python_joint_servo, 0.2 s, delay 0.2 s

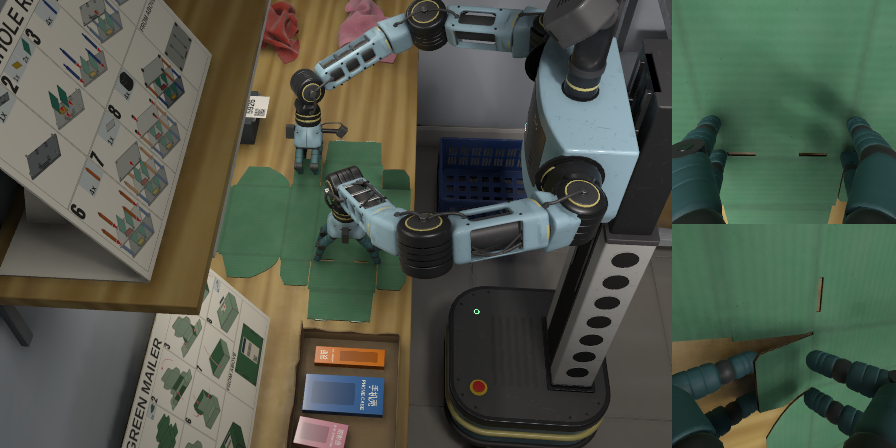R joints 84 24 -105 54 -67 64 113, 595 -130 812, 0 31 -95, -1 95 31, 33, tips 19 -25 109, 19 25 109, -19 25 109, -19 -24 109. L joints 95 26 -117 90 95 -66 62, 484 101 814, 0 0 -100, -100 0 0, 112, tips 19 66 131, 19 -66 131, -19 -66 131, -19 66 131. Torso joints 658. Base. Camera 372 1147 2235, 8 -62 -78, -100 -9 -3
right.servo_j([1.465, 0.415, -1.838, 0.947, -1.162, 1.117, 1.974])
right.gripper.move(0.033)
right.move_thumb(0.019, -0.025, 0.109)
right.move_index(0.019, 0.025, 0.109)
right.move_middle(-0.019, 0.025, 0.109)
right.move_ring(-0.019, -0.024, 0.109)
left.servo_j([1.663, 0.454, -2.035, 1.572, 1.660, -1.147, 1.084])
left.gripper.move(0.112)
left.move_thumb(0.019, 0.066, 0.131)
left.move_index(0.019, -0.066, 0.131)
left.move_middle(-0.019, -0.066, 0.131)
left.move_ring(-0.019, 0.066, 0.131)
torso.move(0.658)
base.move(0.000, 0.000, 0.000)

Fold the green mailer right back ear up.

right.servo_j([1.592, 0.333, -1.927, 1.108, -1.265, 1.013, 2.256])
right.move_thumb(0.019, -0.024, 0.109)
right.move_index(0.019, 0.025, 0.110)
right.move_middle(-0.019, 0.025, 0.110)
right.move_ring(-0.019, -0.025, 0.109)
left.servo_j([1.644, 0.446, -2.045, 1.558, 1.650, -1.131, 1.081])
left.gripper.move(0.101)
left.move_thumb(0.019, 0.062, 0.132)
left.move_index(0.019, -0.059, 0.133)
left.move_middle(-0.019, -0.061, 0.133)
left.move_ring(-0.019, 0.059, 0.133)
